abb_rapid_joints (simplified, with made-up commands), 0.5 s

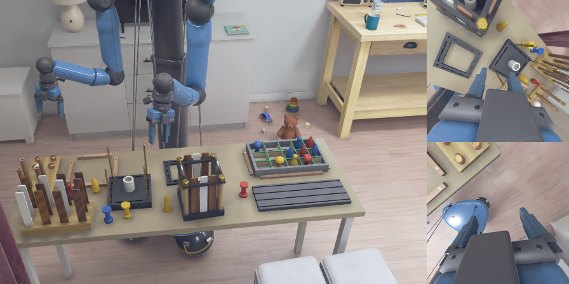R joints 40 -8 128 0 -114 -40, 311 -410 162, 8 -7 -99, 0 -100 7, 94. L joints -7 3 130 0 -115 57, 456 168 232, 29 -3 -96, 73 -64 24, 48. Torso joints 736. Base. Camera 1713 734 1226, -78 -21 -59, -28 96 1
T_ROB_R: MoveAbsJ [40.1,-8.1,128.3,0.1,-114.1,-40.1], v10, fine, tool0;
T_ROB_R: g_MoveTo 94.0;
T_ROB_L: MoveAbsJ [-7.4,2.7,129.6,-0.4,-115.2,57.0], v10, fine, tool0;
T_ROB_L: g_MoveTo 48.3;
Set_torso [736.2];
Set_base [0.0,0.0,0.0];

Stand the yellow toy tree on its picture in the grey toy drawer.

T_ROB_L: MoveAbsJ [-20.2,15.7,117.5,-0.2,-114.7,69.9], v300, fine, tool0;
